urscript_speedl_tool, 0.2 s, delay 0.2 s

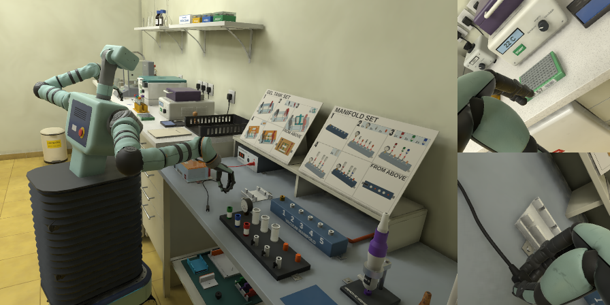R 16 544 1179, 7 98 -16, 91 0 41, 8, tips 13 27 104, 17 48 105, 4 48 105. L -669 350 1934, 0 100 0, -74 0 -68, 81, tips 13 10 103, 18 -89 104, 3 -90 105. Base. Camera 596, 2 32 95, 100 -5 0

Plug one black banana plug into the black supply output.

speedl(in_tool([0.106, 0.105, -0.036, -0.14, 0.03, -0.72]), a=5) # right
rq_move(255) # right
set_thumb([0.000, 0.000, 0.000]) # right
set_index([0.000, 0.000, 0.000]) # right
set_middle([0.000, 0.000, 0.000]) # right
speedl(in_tool([0.000, 0.000, 0.000, 0.00, 0.00, 0.00]), a=5) # left
rq_move(0) # left
set_thumb([0.000, 0.000, 0.000]) # left
set_index([0.000, 0.000, 0.000]) # left
set_middle([0.000, 0.000, 0.000]) # left
set_base([0.000, 0.000, 0.00])
